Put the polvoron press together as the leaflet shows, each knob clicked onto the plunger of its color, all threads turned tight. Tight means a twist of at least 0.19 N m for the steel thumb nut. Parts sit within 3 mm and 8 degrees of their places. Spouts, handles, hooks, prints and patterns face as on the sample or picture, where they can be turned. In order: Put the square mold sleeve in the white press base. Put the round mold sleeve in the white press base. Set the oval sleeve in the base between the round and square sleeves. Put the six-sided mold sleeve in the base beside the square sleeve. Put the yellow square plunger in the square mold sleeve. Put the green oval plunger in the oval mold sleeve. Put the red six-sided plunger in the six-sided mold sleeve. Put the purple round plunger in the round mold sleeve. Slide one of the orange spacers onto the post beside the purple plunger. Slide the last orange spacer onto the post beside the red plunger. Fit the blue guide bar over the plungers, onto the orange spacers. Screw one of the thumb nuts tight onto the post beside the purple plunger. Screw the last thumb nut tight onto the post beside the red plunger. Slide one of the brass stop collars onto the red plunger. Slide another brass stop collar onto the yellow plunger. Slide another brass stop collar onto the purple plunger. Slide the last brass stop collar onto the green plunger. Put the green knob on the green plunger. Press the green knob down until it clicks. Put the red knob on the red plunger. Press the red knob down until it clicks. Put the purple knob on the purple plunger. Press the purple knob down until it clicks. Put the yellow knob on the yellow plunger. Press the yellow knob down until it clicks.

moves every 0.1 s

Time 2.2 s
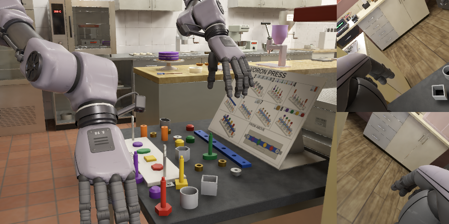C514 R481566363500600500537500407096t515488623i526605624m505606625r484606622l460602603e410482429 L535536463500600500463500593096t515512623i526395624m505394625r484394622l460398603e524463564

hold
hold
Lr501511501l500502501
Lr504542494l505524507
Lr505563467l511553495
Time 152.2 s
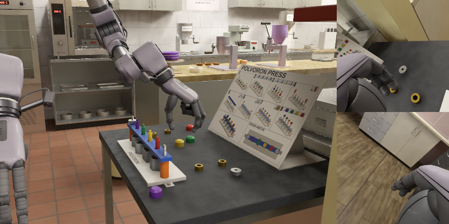C514 R438566373500600500536500407096t515488623i526605624m505606625r484606622l460602603e368482440 L512566473500600500403500523049t516485624i523421625m505421626r489460566l473463559e449503549

L531514462500496500500
L529520465500496499500
L525527471500497499500
L520533476500497499500
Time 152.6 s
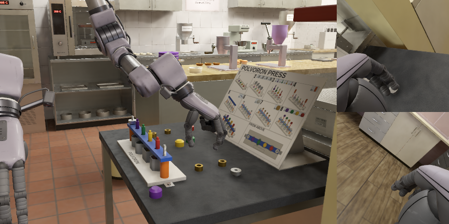C514 R438566373500600500536500407096t515488623i526605624m505606625r484606622l460602603e368482440 L524573460499600500402499518049t516485624i523421625m505421626r489460566l473463559e453506526

L512533486
L505529494
L501518499
L500506500
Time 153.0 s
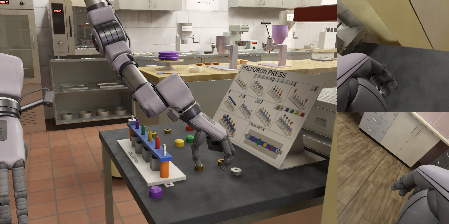C514 R438566373500600500536500407096t515488623i526605624m505606625r484606622l460602603e368482440 L528585454500600501401500516049t516485624i523421625m505421626r489460566l473463559e454505514

hold
hold
B500504500
B500517500
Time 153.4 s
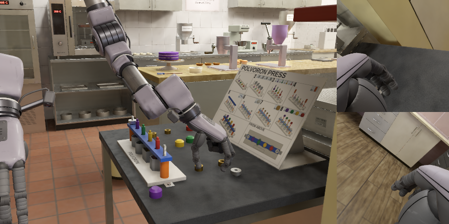C514 R439566373500600500536500407096t515488623i526605624m505606625r484606622l460602603e368482440 L529586454500600500401500516049t516485624i523421625m505421626r489460566l473463559e454505514

B500533500
B500543500
B499543500
B499534500
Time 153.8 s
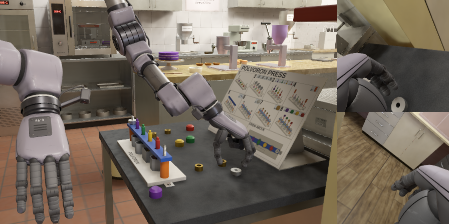C514 R455566379500600500536500407096t515488623i526605624m505606625r484606622l460602603e383482445 L545586461500600500401500516049t516485624i523421625m505421626r489460566l473463559e469505520

B500516500
hold
hold
hold
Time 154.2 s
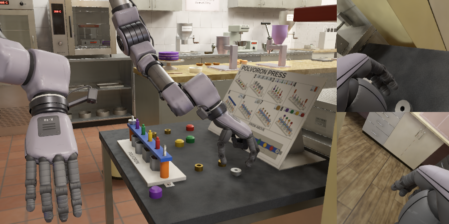C514 R456566380500600500536500407096t515488623i526605624m505606625r484606622l460602603e387482447 L546586461500600500401500516049t516485624i523421625m505421626r489460566l473463559e472505521

hold
hold
hold
L500506500t499497500i500503500m500504500
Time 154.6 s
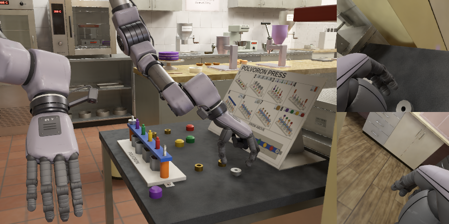C514 R457566380500600500536500407096t515488623i526605624m505606625r484606622l460602603e387482447 L547586461500600500401500516049t516485624i523421625m505421626r489460566l473463559e472505521

L501513500t499495500i500505500m500505500
L500515500m500506500
L500511499t500496500i500505500m500506500
L500509500t500496500i500504500m500506500
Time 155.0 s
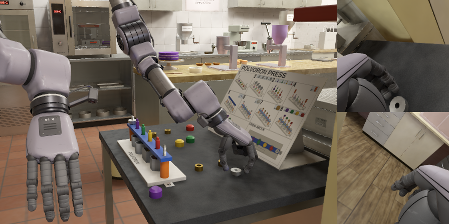C514 R457566380500600500536500407096t515488623i526605624m505606625r484606622l460602603e387482447 L547591461500600500401500516037t515480624i523427625m505429626r489460566l473463559e473505518

L500506500t500496500i500504500m500506500
L500503500t500496500i500504500m500506500
Lt500496500i500504500m500506500
Lt500496500i500504500m500506500
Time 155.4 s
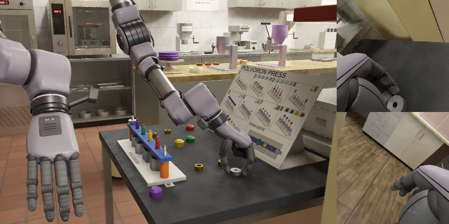C514 R457566380500600500536500407096t515488623i526605624m505606625r484606622l460602603e387482447 L547593461500600500401500516026t515476624i522432625m505436626r489460566l473463559e473504516

Lt500496500i500504500m500506499
Lt500501500i500504500m500500499
Li500504500
Li500504500
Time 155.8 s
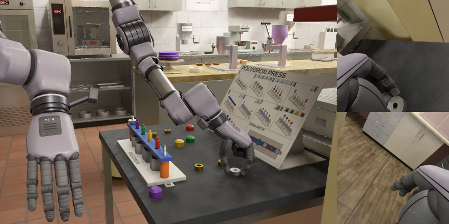C514 R457566380500600500536500407096t515488623i526605624m505606625r484606622l460602603e387482447 L547593461500600500401500516025t515477625i522436625m505436625r489460566l473463559e473504516

Lt501494499i500501500m500502499
Lt501489498i500501499m500505499r500500498l500500498
Lt501489498i500502499r500500497
Li500504499r500500497l500500497
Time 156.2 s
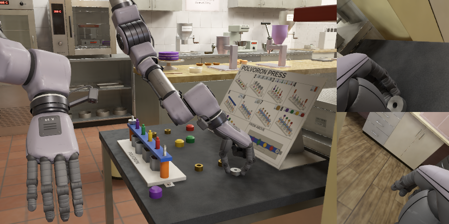C514 R457566380500600500536500407096t515488623i526605624m505606625r484606622l460602603e387482447 L547593461500600500401500516023t515474624i522436625m505437625r489460564l473463558e473504516

Lt501490498i500505499m500506498r500500497
Lt501488497i500506498m500507497r500500497l500500498
Lr500500497l500500498
Lr500500497l500500498
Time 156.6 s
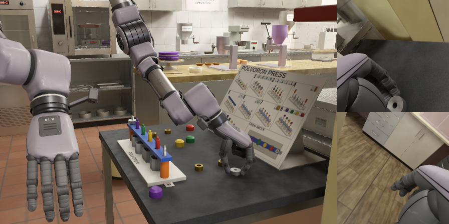C514 R457566380500600500536500407096t515488623i526605624m505606625r484606622l460602603e387482447 L547593461500600500401500516022t515474624i522437625m505438625r489460560l473463555e473504516

L500499500m500506498r500499497l500499498
L496490499500502500500
L489480498500504500500i500504499r500499498l500499498
L478473497500508500500
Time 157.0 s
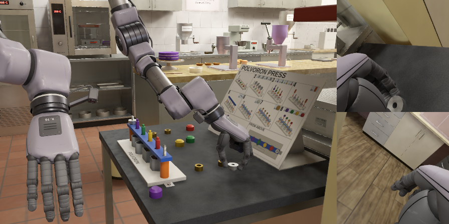C514 R457566380500600500536500407096t515488623i526605624m505606625r484606622l460602603e387482447 L544587461500600500402500520022t515474624i522436625m505437625r488459557l473461553e471506521

L468470495500511500500t500487497i500505499m500507497r500499499l500499498
L462470493500513500500t500486497i500506499m500508497r500498499
L461472492500514500500t501484496i499507498m500509496l500499499
L460474492500515501500t501483496
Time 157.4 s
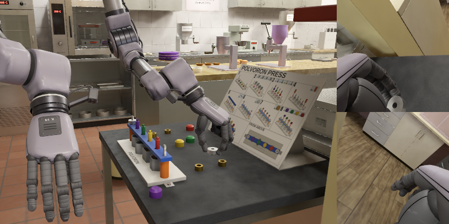C514 R457566380500600500536500407096t515488623i526605624m505606625r484606622l460602603e387482447 L528574458501600500408501539022t515474624i522437625m505437625r488457556l472460551e463509533

L459476493500515501500l500499500
L458478492500515500500
L457480492500515500500
L457484492500515501500
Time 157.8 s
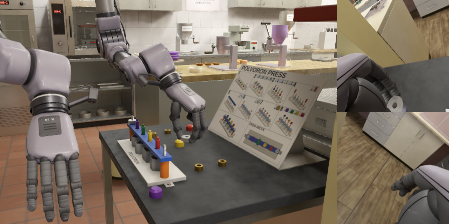C514 R457566380500600500536500407096t515488623i526605624m505606625r484606622l460602603e387482447 L510565455501600500419501558021t514474624i522437625m505437625r488457556l472460551e451510539

L459488492500515501500
L469497494500512501500
L479505496500508500500
L490505498
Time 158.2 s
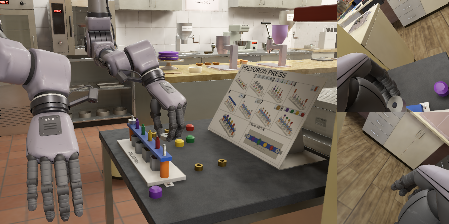C514 R457566380500600500536500407096t515488623i526605624m505606625r484606622l460602603e387482447 L498564453501600500428500570021t514474624i522437625m505437625r488457556l472460551e440510540

hold
L501500500500500501500
Lt501488497i500504499m500507497
L500500500
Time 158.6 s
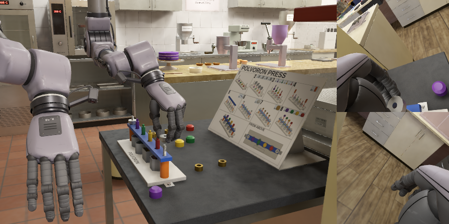C514 R457566380500600500536500407096t515488623i526605624m505606625r484606622l460602603e387482447 L498565453500600500428500570022t515474624i522437625m505437625r488457556l472460551e440510540

hold
L499502500500500499500
L499504500501500499500
L499505500501500499500
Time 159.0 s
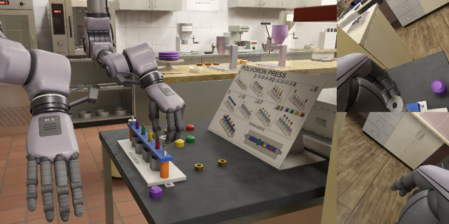C514 R457566380500600500536500407096t515488623i526605624m505606625r484606622l460602603e387482447 L497566453501600501428500570022t515474624i522437625m505437625r488457556l472460551e439510540

L500505499
L500506499
L500506500
L500505500
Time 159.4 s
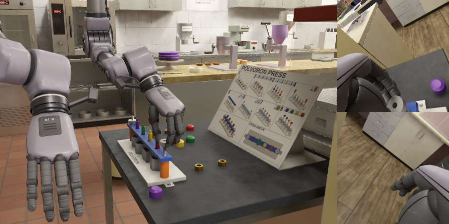C514 R457566380500600500536500407096t515488623i526605624m505606625r484606622l460602603e387482447 L497568453502600501428500570022t515474624i522437625m505437625r488457556l472460551e439510539

L500505500
L500506500
L500506500
L500506500
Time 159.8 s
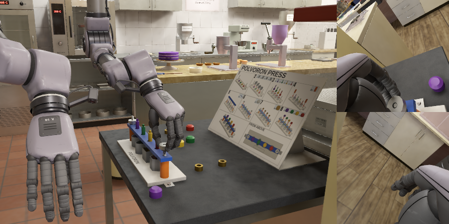C514 R457566380500600500536500407096t515488623i526605624m505606625r484606622l460602603e387482447 L497571453501600501428500570022t515474624i522437625m505437625r488457556l472460551e439511539

L500505500
L500505500
L501505500
L501506500
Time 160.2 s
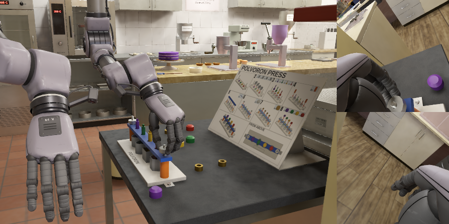C514 R457566380500600500536500407096t515488623i526605624m505606625r484606622l460602603e387482447 L497573453501600501428500570022t515474624i522437625m505437625r488457556l472460551e440511539

L500505500
L500500500t501487497
Lt501485496i500505498m500508497
hold
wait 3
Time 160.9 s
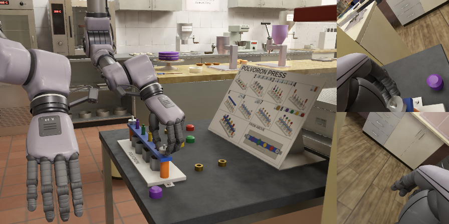C514 R457566380500600500536500407096t515488623i526605624m505606625r484606622l460602603e387482447 L497573453502600501428500570022t515474624i522437625m505438625r488457556l472460551e440511538

L501500500499500501500t501487497i500505499m500507497
L501500499t500494499i500502500m500503499
Lt500501500i500499500m500499500
hold
Li500499500m500499500
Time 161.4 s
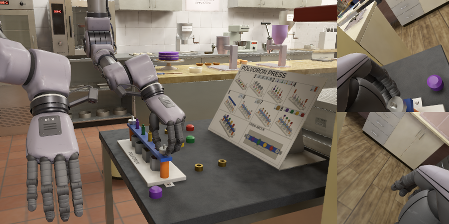C514 R457566380500600500536500407096t515488623i526605624m505606625r484606622l460602603e387482447 L498573452501600500428500570025t515477624i522436625m505436625r488457556l472460551e440511539

Lt500500499i500499500m500499500
L502501498t500501500i500498500m500498500
L504501497t500505500i501494500m500493500r500501502l500501501
L507501495t500508500i501490500m500489500r500501505l500501504
L508502493t501510499i501488500m500487500r500501505l501502505
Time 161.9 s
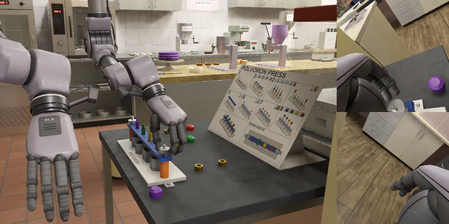C514 R457566380500600500536500407096t515488623i526605624m505606625r484606622l460602603e387482447 L498573451501600500428500570035t515482624i522432625m505432625r488457557l472460552e442511537

L509502492t501512499i501487500m500487500r500501505l501502506
L509501493t500512499i501488500m500489500r500501505l500501504
L510501498t500507500r500501504l500500503
L512500502m500496500r500501503
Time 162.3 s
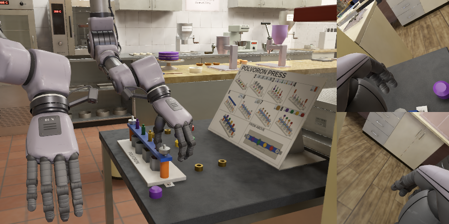C514 R457566380500600500536500407096t515488623i526605624m505606625r484606622l460602603e387482447 L502574449500600500428500570070t516500623i524415625m505415625r489459564l473462559e445511535

L514500502t499499500
L514500497t499496500
L511500491t499494500
L507499487t500493501i500500501
